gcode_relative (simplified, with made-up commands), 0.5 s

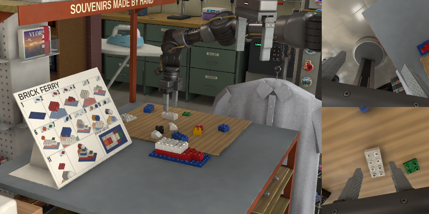R 368 -798 60, 0 0 -100, -80 -60 0, 51. L 457 5 448, 0 0 -100, 0 -100 0, 110. Base. Camera 992 965 639, -30 -91 -30, -95 30 3

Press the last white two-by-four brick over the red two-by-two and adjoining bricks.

T1 G91 G1 X-0.5 Y0.9 Z-26.1
